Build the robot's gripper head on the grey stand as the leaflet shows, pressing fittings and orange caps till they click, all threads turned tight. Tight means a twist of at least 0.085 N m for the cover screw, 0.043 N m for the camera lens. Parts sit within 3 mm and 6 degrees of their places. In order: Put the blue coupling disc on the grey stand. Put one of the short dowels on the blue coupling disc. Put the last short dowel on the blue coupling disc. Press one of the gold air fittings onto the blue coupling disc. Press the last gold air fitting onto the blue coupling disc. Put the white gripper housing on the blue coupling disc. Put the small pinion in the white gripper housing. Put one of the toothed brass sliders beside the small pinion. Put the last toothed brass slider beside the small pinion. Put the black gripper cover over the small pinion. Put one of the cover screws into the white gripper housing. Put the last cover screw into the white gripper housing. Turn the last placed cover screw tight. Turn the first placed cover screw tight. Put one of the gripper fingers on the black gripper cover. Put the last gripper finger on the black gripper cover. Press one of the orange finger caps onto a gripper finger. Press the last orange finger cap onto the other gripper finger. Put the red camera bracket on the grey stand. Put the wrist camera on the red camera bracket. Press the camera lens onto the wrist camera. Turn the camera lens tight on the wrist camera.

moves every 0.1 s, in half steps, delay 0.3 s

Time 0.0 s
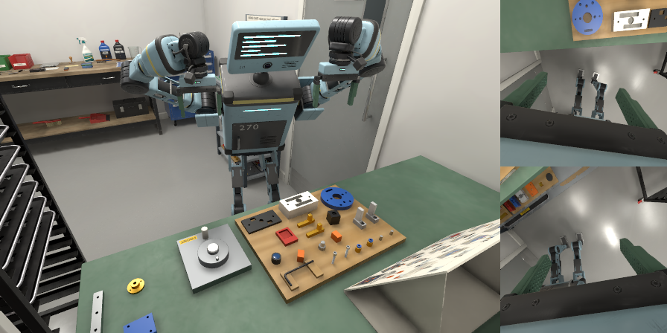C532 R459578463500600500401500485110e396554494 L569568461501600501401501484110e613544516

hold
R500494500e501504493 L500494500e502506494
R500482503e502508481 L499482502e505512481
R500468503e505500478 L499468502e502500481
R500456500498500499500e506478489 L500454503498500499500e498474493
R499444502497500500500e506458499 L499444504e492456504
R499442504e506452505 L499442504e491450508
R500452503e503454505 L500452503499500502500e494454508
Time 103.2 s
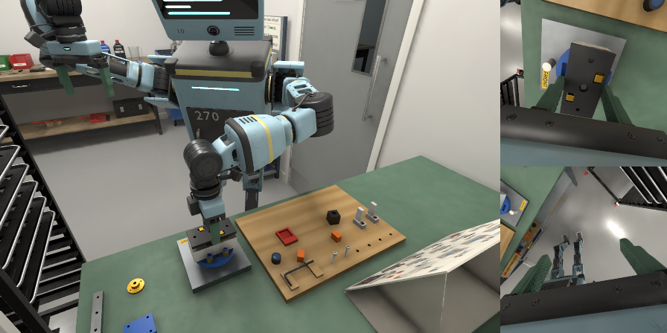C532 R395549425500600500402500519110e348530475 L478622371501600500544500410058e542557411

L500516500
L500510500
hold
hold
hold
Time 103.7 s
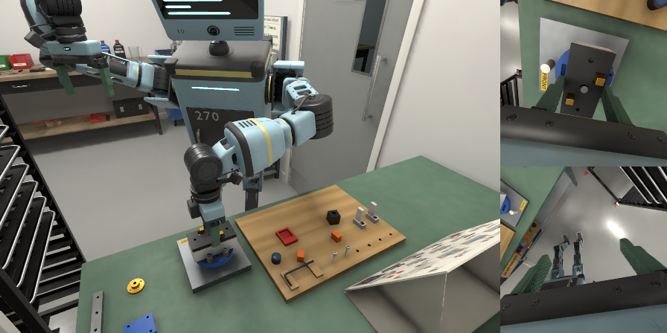C532 R395549425500600500402500519110e348530475 L478625371501600500544500410058e542559410

L502504501500500500510
L502504501500500500506
hold
hold
L500486500
L500462500
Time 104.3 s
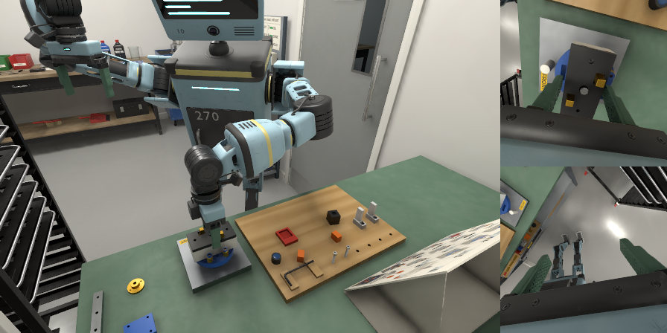C532 R394549425500600500402500519110e348530475 L478626371501600501544500410064e542559410

L517446498
L548446495
L579464491500500500460
L597490491500498500460
L607508491500498500460
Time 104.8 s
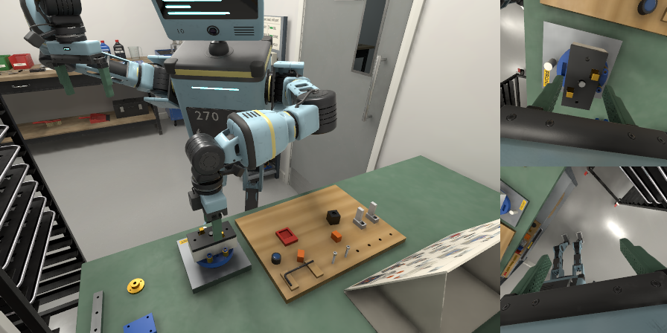C532 R394549425500600500402500519110e348530475 L479619371501600500544500410064e544556411

L607514488500500500471e581502524
L606516490e576502527
L604516492
L607520491
L607518488500498500500
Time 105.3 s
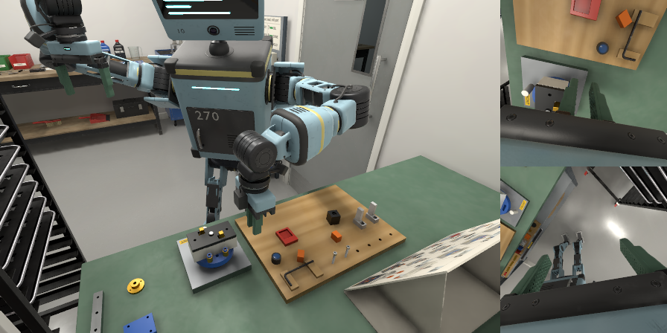C532 R395548425500600500402500519110e348530475 L508617369501600500545500411019e565554416

L604518489
L604520492
L602524492
L596530490498500499500e537510527
L576534492e526508521
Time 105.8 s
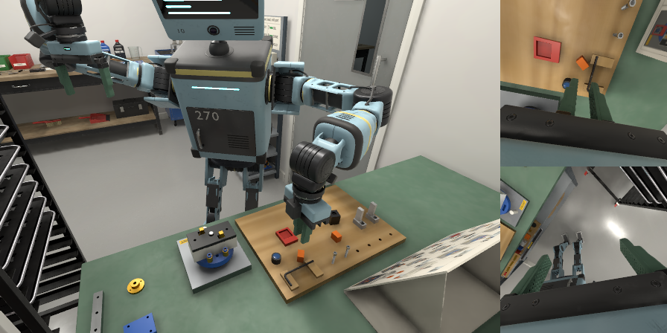C532 R395549425500600500402500519110e348530475 L534621367500600500546500411019e583557425

L548536495
L524528499
L510514500
hold
hold
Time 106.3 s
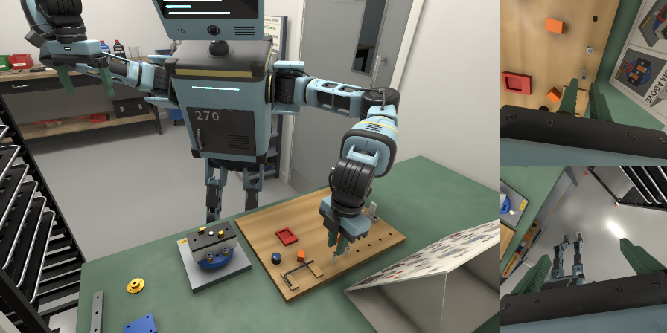C532 R395548425500600500402500519110e348530475 L557630365500600500545500411019e592561432

hold
L497506503
L496512505
L499516504
L500516503
L500512500
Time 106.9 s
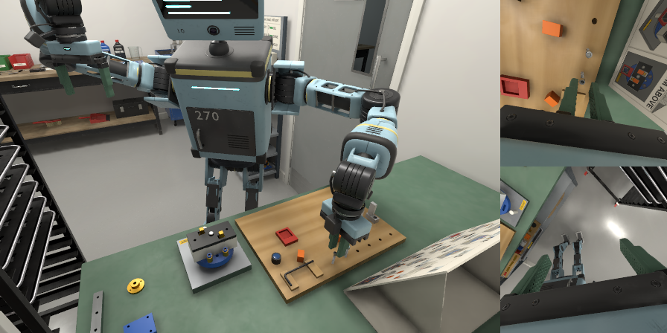C532 R394549425500600500402500519110e348530475 L557631366501600500545500411019e593562432

L498508499
hold
hold
L500500500500500500481
hold
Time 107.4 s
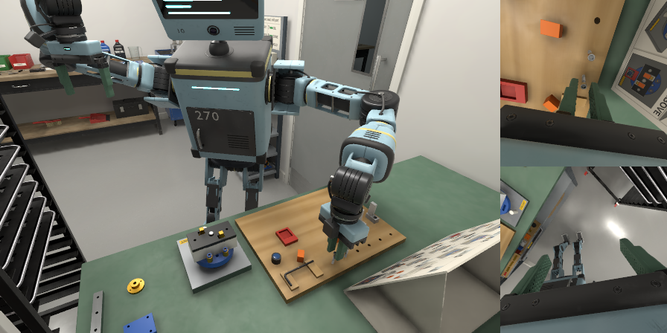C532 R395549425500600500402500519110e348530475 L557635366501600500545500411019e593563432

hold
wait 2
L500494500
L500488500
L500478500
L500470500
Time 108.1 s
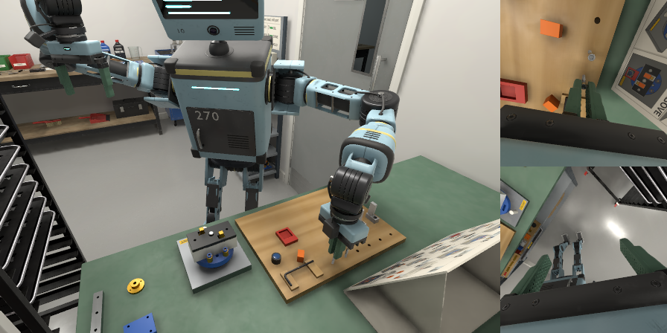C532 R394549425500600500402500519110e348530475 L557635366501600500545500411009e593563432

L500472500
L500480500
L500488500
hold
hold
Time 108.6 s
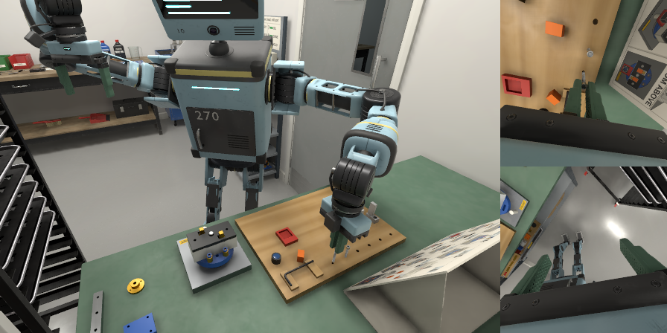C532 R394549425500600500402500519110e348530475 L557629366501600500545499411009e593561432

hold
L487482503
L469464506
L441456509
L419458512e470476476
